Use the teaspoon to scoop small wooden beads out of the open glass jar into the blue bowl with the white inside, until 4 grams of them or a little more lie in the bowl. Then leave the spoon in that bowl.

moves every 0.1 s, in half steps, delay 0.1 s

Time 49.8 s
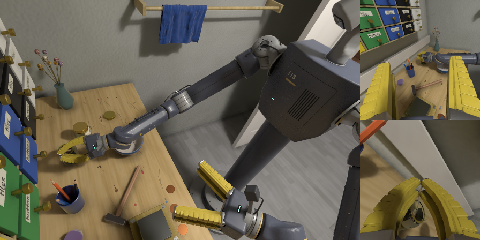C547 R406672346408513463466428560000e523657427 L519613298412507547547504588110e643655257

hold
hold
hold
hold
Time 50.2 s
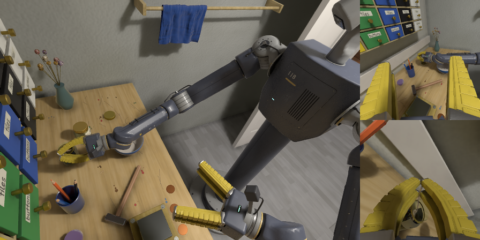C547 R406672346408512463466427560000e523657427 L519613298412507547547504588110e643655257

hold
hold
R500498498504502503500
R501498496508502503500
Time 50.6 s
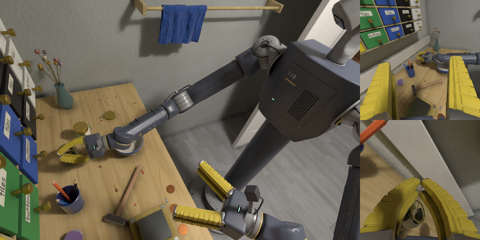C547 R406672346408512463466427560000e523657427 L519613298412507547547504588110e643655257

R504496489515502507500e495492493
R507496481523502510500e494490489
R513500474532502514500
R515504470536500517500
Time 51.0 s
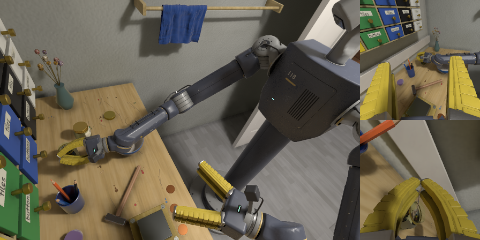C547 R407672343407511466472419551000e522656425 L519613298412507547547504588110e643655257

R516506468536498517500
R515508472536498517500
R514508476538498517500
R512506478536498517500
